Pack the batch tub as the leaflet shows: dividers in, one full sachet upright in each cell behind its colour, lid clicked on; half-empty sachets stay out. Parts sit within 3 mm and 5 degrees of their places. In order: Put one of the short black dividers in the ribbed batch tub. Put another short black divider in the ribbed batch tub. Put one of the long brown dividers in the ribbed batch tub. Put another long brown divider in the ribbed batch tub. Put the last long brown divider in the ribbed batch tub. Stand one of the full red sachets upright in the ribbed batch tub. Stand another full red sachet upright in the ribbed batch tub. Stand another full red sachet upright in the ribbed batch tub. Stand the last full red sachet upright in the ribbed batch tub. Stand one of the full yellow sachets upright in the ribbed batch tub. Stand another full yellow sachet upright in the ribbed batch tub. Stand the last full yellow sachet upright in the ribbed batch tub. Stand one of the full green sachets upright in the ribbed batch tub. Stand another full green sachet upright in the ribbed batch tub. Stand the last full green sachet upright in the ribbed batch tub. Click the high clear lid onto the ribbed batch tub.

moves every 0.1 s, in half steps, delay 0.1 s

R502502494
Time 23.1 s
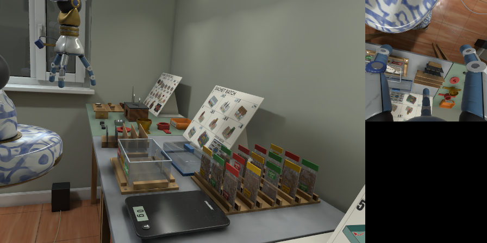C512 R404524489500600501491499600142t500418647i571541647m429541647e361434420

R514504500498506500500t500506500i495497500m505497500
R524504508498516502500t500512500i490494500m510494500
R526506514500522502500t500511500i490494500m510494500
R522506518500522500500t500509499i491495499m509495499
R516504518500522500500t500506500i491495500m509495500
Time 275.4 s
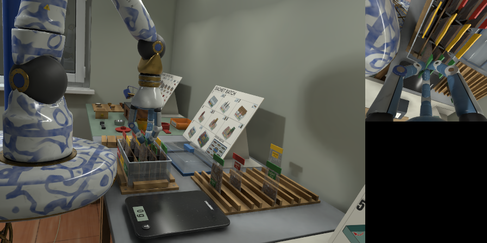C512 R478556439500600500594500535006t500490647i509505647m490506646e433433401

R496520492502502500500
R494510494
Ri500500499
Rt500499500i501501500m499501501
R496496492t500496500i503502500m497502501
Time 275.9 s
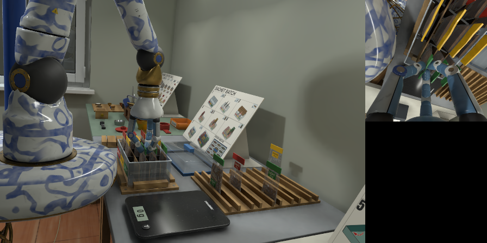C512 R478561439500600500594500534006t500490647i509505646m490506646e438434400

Rt500494500i504503500
Rt500495500i504502500m497502500
R496494494t500497500
R496492494t500498500i502501500m498501500
R494478494t500497500i503502500m497502500
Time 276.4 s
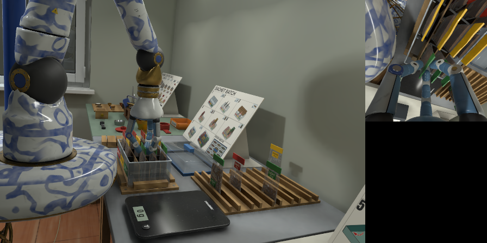C512 R478561439500600500594500534016t500484647i514508646m486508647e438434400

R494462494500498500500
R492458500500496502500
R490464502502496502500
R492478498
hold
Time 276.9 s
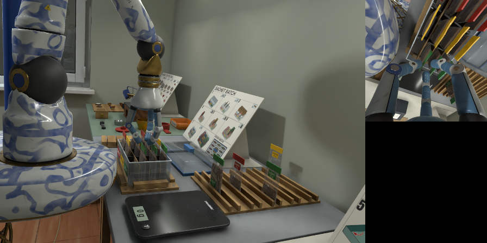C512 R478554440500600501593500536022t500481647i516510646m483510647e427432403

hold
hold
R502476490
R520462488
R552474487
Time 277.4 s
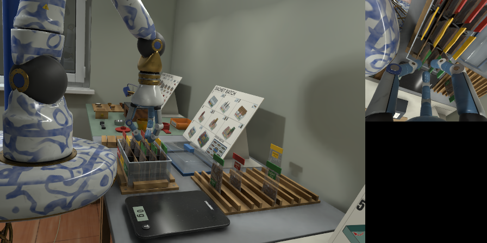C512 R480550440500600501593500536022t500481647i517510646m483510647e425432403

R584498485e637520454
R600510483e655534450
R602512485e645544462
R602514487e630550480
R604516487500500496500e618554492
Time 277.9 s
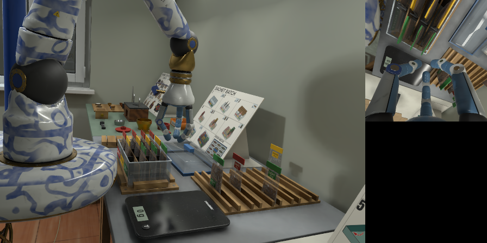C512 R505551438499600501593501536022t500481647i517510646m483510647e454439392

R602514485
R594512487
R576512489
R552510491
R526504494
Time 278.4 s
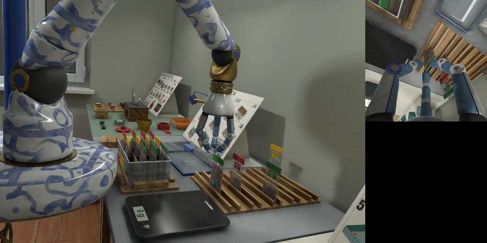C512 R530555435499600500593500536022t500481647i517510646m483510647e471449389

hold
hold
hold
R498500496
hold
R498510496
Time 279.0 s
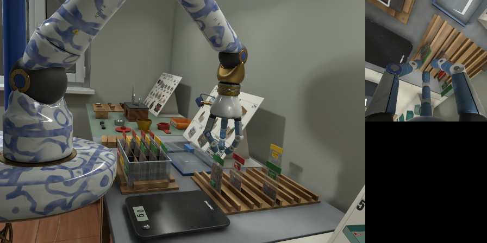C512 R532555435500600500593499536022t500481647i517510646m483510647e472449389

R496526496
R496538498
R496540498500500502500
R498530496
R498514496
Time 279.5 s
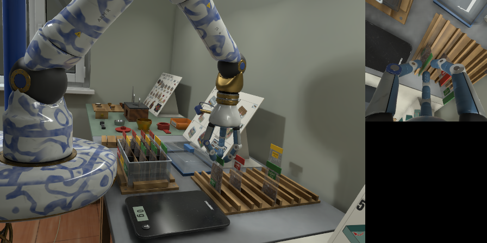C512 R532563435499600500593501536022t500481647i517510646m483510647e476453390

hold
hold
Rt500505500i496498500m504497500
hold
Rt500505500i496498500m504497500
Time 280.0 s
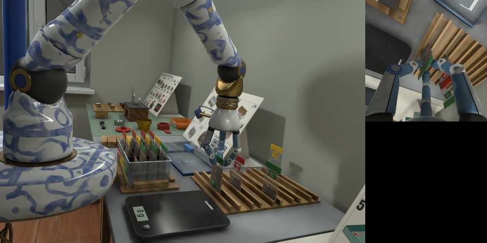C512 R532564435500600500593500536016t500485647i514509646m486508647e476453390

Rt500504500i496497500m504498500
Rt500502499i498498499m503499499
Rt500502499i497498499m503498499
Ri499500500m501499500
Rt500502499i498499499m502499499
hold
Rt500501500
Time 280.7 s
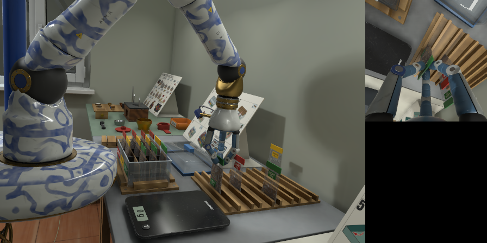C512 R532564435500600500593500536006t500489645i510506645m491505646e476453390

hold
R498496496
R498490496
R498476496
R498458496
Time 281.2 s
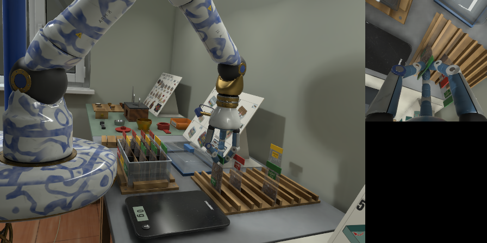C512 R532561435500600500593500535005t500490646i509506645m491505645e475452390

R496440498
R496422498
R492414496e490490514
R488416496e490490512
R480428496e488492518
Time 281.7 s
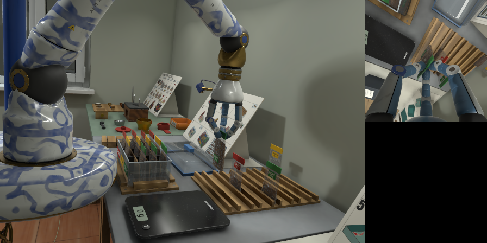C512 R531540435500600500594500535005t500490646i509506645m491505645e464444389

R468444498e488492520
R452462497e484490518
R438478497
R424490497
R410496499
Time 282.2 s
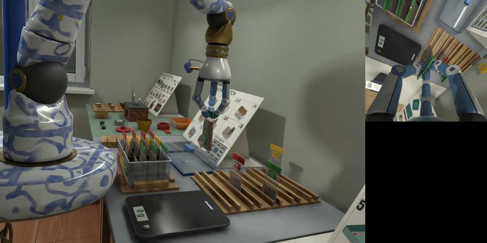C512 R517531436500600500594500535005t500490646i509506645m491505645e448437393

R398498497
R390498497500498502500
R390498497
R392500495
R400500495
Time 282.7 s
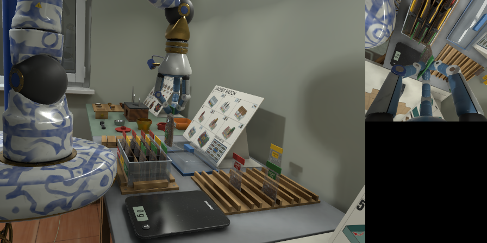C512 R490531437501600500593499536005t500490646i509506645m491505645e417433407

R412500495498500504500
R428502493
R444502493
R458502493500498502500
R472500494
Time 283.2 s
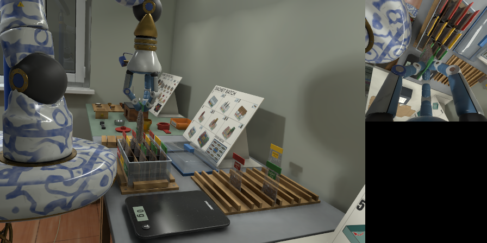C512 R473531438501600500593499536005t500490646i509506645m491505645e397436411

R482500492
R490500492e538488490
Re544486489
hold
hold
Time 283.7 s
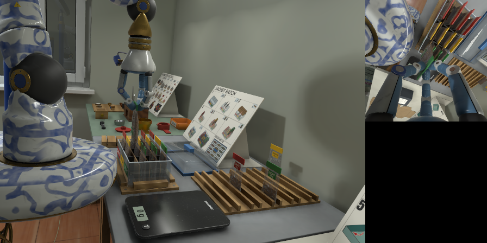C512 R471531438500600500593500536005t500490646i509506645m491505645e396437410

hold
hold
R496510492
R496522490498498500500
R494532488
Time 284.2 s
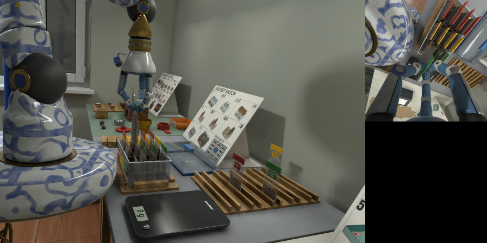C512 R471533438500600500593500537005t500490646i509506645m491505645e397436409

R494538488500498500500
R494542490500498500500
R494544490498498500500
R494544490
R494538490
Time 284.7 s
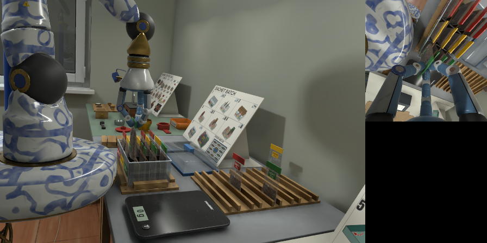C512 R471545437500600499592500539005t500490646i509506645m491505645e407434408

R492522490
hold
hold
hold
R494498488500498502500
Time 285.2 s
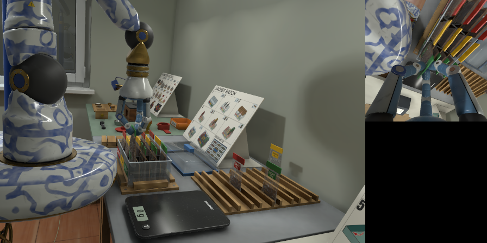C512 R471548437500600500592500539005t500490646i509506645m491505645e410433408

R494498486
hold
R494498488
R496498488498498500500
R496498486
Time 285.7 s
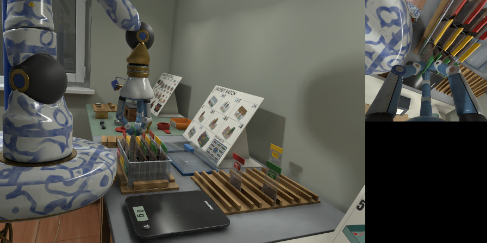C512 R471548437500600500592500540005t500490646i509506645m491505645e410433408

hold
hold
hold
R492512490
R490528490
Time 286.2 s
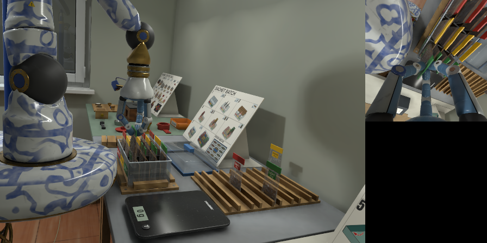C512 R471550436500600499592500540005t500490646i509506645m491505645e412433407

R490538492
R490538494
R492532494500498502500
R494524496
R494510494
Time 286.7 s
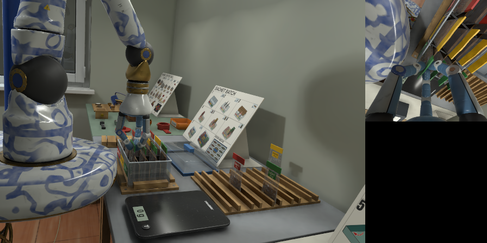C512 R471561437499600498591501541005t500490646i509506645m491505645e431433402

R492498492
Rt500499500i501500500m499500500
R494492492t500496500i503502501m497502501
Rt500494500i505503501m495503501
R494492492t500495501i504502501
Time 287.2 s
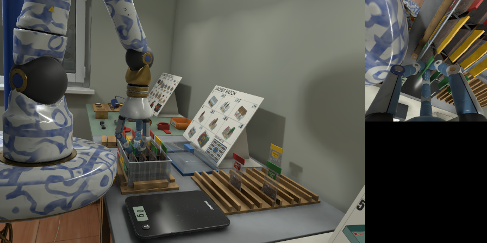C512 R471562437499600498591501541011t500486646i512507646m489507646e433433401

hold
R494488492t500497501i503502501m496502501
R492474490502500500500
R488460488t500498500m498501500
R488454492502504500500
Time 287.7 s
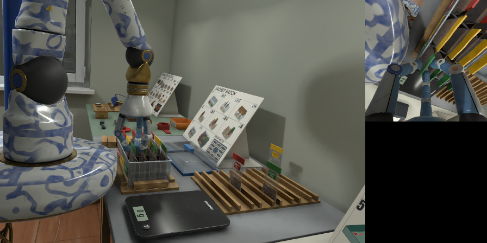C512 R471558437500600499592500540021t500481647i516509647m484509647e425432404

R490458494502510502500
R490474492
R490488490500502502500
hold
hold
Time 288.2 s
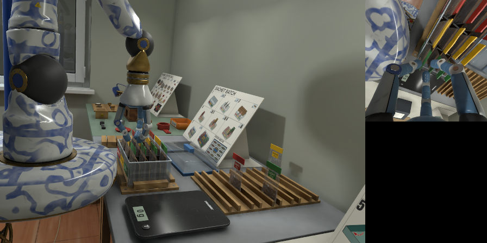C512 R471553438500600500593500536021t500481647i516509647m484509646e416433407

R498478496
R508462508t500498500i502501500m498501500
R524470532498498502500t500492500i507504500m493504500
R545486559500496502500t500490500i509505500m491505500
R565494573504498500500m493504500
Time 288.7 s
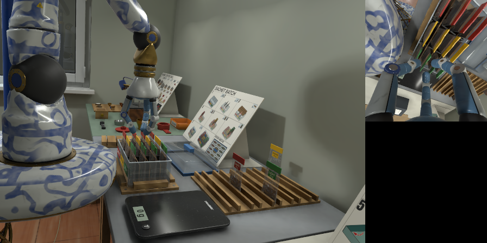C512 R478548448499600499593501537033t500474647i521512647m479512646e428432403

R565500577506498498500
R563508579t500499500
R563510581502498498500
R563508579500496498500
R563506579
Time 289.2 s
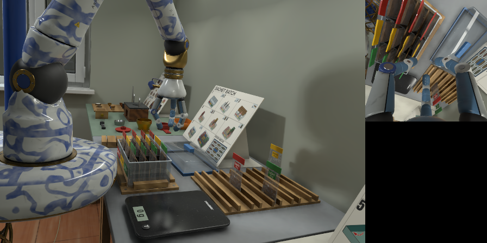C512 R497550471499600501592500539042t500471647i525515647m475514646e462443403

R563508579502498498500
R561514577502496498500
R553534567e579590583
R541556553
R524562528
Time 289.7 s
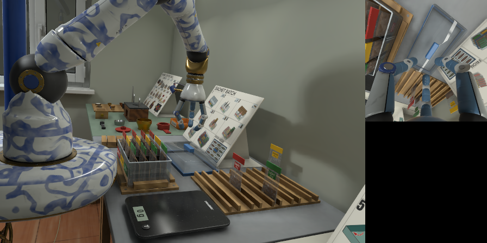C512 R514557491499600500592500540042t500471647i525515647m475514646e480459417

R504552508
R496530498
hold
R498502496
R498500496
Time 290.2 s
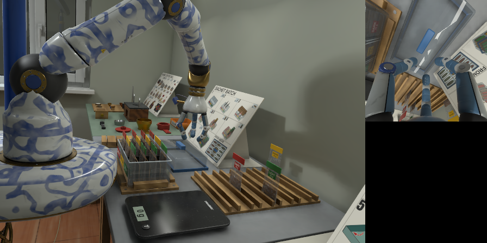C512 R515564492500600501591500541042t500471647i525515647m475514646e482463420

hold
R496500498
R484500508
R472500518500502500500
R460500525
R454500529500504500500
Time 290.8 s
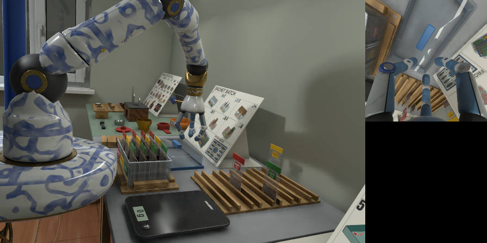C512 R511564495500600500592499540042t500471647i525515647m475514646e481462423

R458498527
R468498520
R482500510
hold
hold
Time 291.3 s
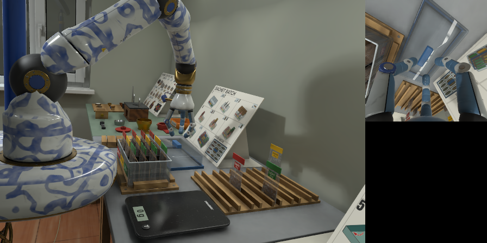C512 R503564501501600500592499538042t500471647i525515647m475514646e478462427

hold
R496520498500502502500
R496542498500504502500
R496548498
R498540498e524554536
